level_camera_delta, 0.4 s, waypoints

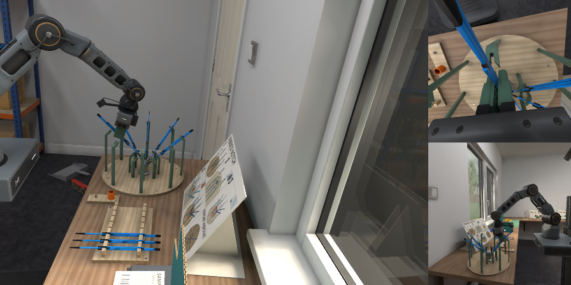R -308 499 1168, -26 97 -3, -12 0 99, 2. Base. Camera 664, 5 38 92, 99 -13 0

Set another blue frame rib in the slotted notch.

R498508500500500500498 B500500500
